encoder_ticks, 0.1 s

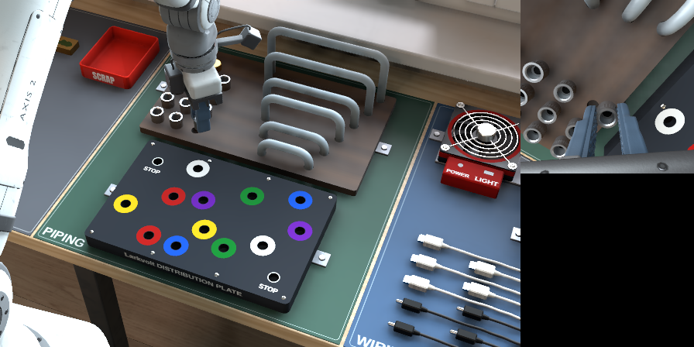R joints 6 46 100 0 34 48, 612 -56 43, 1 0 -100, -81 -59 0, 21. Torso joints 495. Camera -251 -409 939, 64 19 -74, 27 -96 -1
2114,2574,3184,2046,2430,2597,21,495

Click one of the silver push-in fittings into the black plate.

2165,2545,3241,2046,2403,2546,0,495
